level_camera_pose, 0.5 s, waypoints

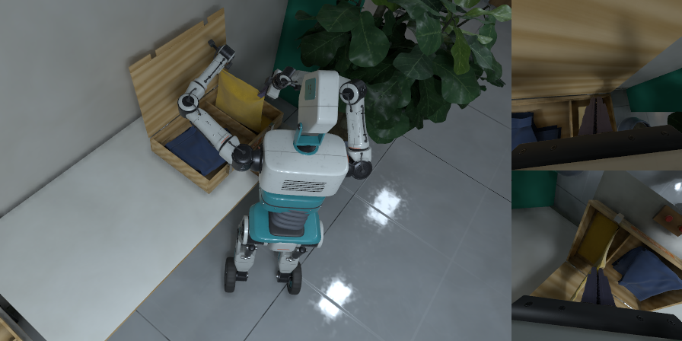R 216 1412 1430, -32 86 39, -27 31 -91, 3. L 5 1412 1585, -11 82 56, 55 -42 72, 3. Base. Camera 2528, 11 82 57, 99 -13 0
R554853607468586539473531409003 L501853646489582556555458572003 B500500500

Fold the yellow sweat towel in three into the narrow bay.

R557859612469587539474532409000 L505859651489582556555458572000
